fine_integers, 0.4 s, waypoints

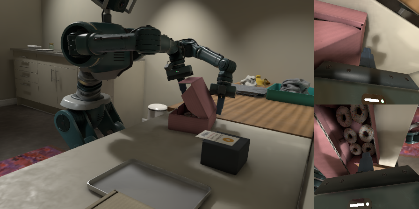R 419 37 924, 31 0 -95, -95 0 -31, 0. L 583 40 860, -3 -31 -95, 100 -2 -2, 0. Base. Camera 721 -1096 1157, -35 91 -24, 93 37 5
41932,3689,92417,-20538,20462,-3309,0,58282,3988,86014,20758,20432,-3579,0,0,0,0

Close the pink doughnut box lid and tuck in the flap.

38469,2942,101520,-21697,21604,-1169,1905,58301,3984,85971,20704,20402,-3536,393,-1,-6,-1
